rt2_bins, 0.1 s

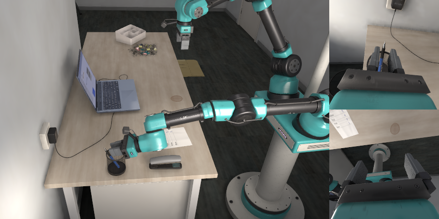R 639 -235 398, 0 0 -100, 0 -100 0, 94. L 1022 230 123, 93 -18 -31, -19 -98 1, 24. Camera 1002 1141 965, -17 -80 -57, -98 17 4

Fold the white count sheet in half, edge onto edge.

0 129 131 125 128 128 128 0 123 129 130 128 132 126 191
